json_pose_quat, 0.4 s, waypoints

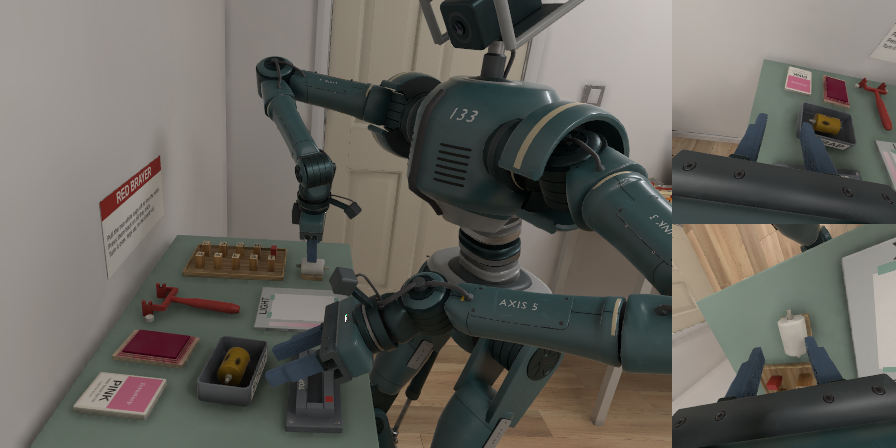R 255 -215 72, -16 -30 -94, 42 84 -34, 52. L 458 206 118, 78 -36 -51, -43 -91 0, 42. Base. Camera 615 698 520, -38 -85 -37, -92 38 7
{"right": {"position": [0.255, -0.215, 0.072], "rotation": [0.043, -0.224, -0.959, 0.168], "gripper": 0.052}, "left": {"position": [0.458, 0.206, 0.118], "rotation": [0.107, 0.849, -0.190, 0.482], "gripper": 0.042}, "base": [0.000, 0.000, 0.000]}

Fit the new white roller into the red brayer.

{"right": {"position": [0.256, -0.210, 0.047], "rotation": [0.043, -0.225, -0.959, 0.168]}}
